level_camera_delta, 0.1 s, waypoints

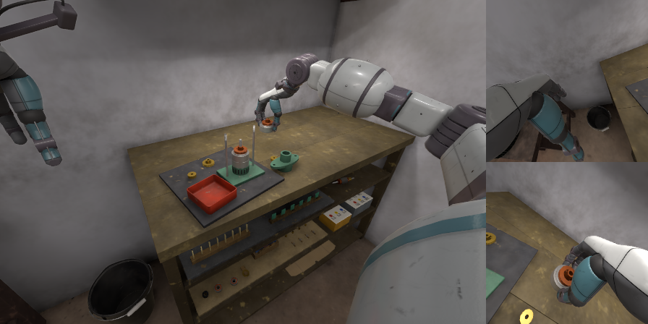R 103 322 809, -1 100 1, -59 -2 81, 49, tips 21 21 153, 35 93 155, 8 88 154. L -361 167 330, 0 100 0, 79 0 -61, 119, tips 22 14 152, 30 -130 154, 6 -130 154. Camera 450, 0 53 85, 100 0 0

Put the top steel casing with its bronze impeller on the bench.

R508568512500500500485t503537491i497480496m500484495 L500500500
